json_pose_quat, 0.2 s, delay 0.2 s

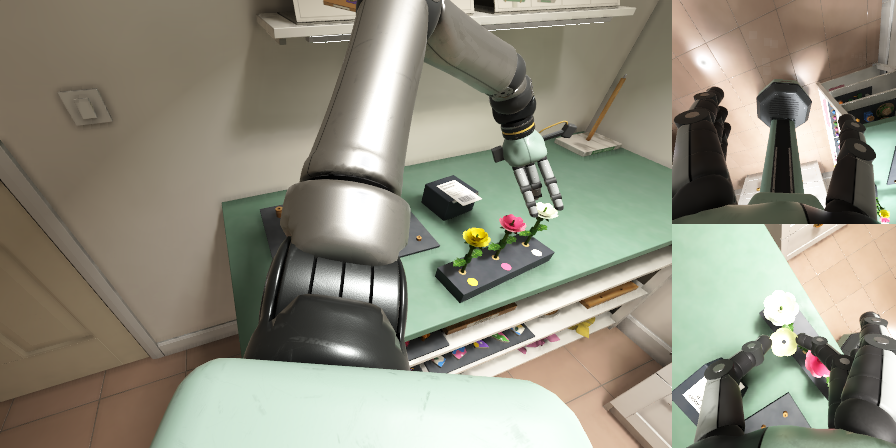R -352 -706 205, -48 11 -87, 8 99 8, 27, tips 0 -24 145, 23 87 141, 0 21 147, -23 87 140. L 484 33 294, 0 0 -100, 0 -100 0, 126, tips 0 76 145, 23 -74 147, 0 -74 147, -23 -74 147. Base. Head -86 41. Camera 57 -87 605, 5 -75 -65, -100 -7 0
{"right": {"position": [-0.352, -0.706, 0.205], "rotation": [0.249, -0.027, -0.967, -0.050], "gripper": 0.027, "thumb": [0.000, -0.024, 0.145], "index": [0.023, 0.087, 0.141], "middle": [0.000, 0.021, 0.147], "ring": [-0.023, 0.087, 0.140]}, "left": {"position": [0.484, 0.033, 0.294], "rotation": [0.000, -1.000, 0.000, 0.001], "gripper": 0.126, "thumb": [0.000, 0.076, 0.145], "index": [0.023, -0.074, 0.147], "middle": [0.000, -0.074, 0.147], "ring": [-0.023, -0.074, 0.147]}, "base": [0.000, 0.000, 0.000], "head": [-1.498, 0.710]}

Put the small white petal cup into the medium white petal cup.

{"right": {"position": [-0.373, -0.704, 0.190], "rotation": [0.252, -0.028, -0.966, -0.047], "gripper": 0.012, "thumb": [0.000, -0.018, 0.143], "middle": [0.000, 0.013, 0.144]}, "left": {"rotation": [0.001, -1.000, 0.000, 0.001]}}
